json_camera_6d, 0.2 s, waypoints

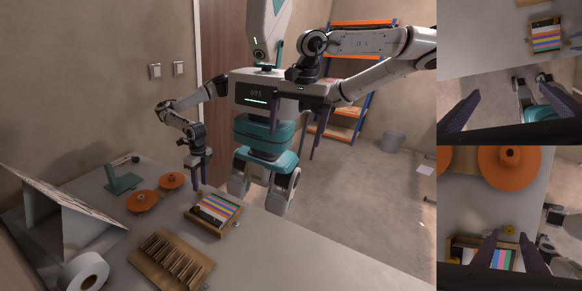R -80 174 887, 0 88 47, 56 -39 73, 46. L 235 -29 633, 0 88 47, -81 -28 52, 128. Base. Camera 623, 0 -88 -47
{"right": {"position": [-0.080, 0.174, 0.887], "rotation": [-0.829, -0.263, 0.494, 0.560, -0.394, 0.729], "gripper": 0.046}, "left": {"position": [0.235, -0.029, 0.633], "rotation": [-0.592, 0.381, -0.710, -0.806, -0.278, 0.523], "gripper": 0.128}, "base": [0.000, 0.000, 0.000]}

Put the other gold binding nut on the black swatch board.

{"right": {"position": [-0.080, 0.179, 0.890], "rotation": [-0.828, -0.263, 0.495, 0.561, -0.394, 0.728], "gripper": 0.046}, "left": {"position": [0.235, -0.029, 0.633], "rotation": [-0.592, 0.381, -0.710, -0.806, -0.278, 0.523], "gripper": 0.128}, "base": [0.000, 0.000, 0.000]}
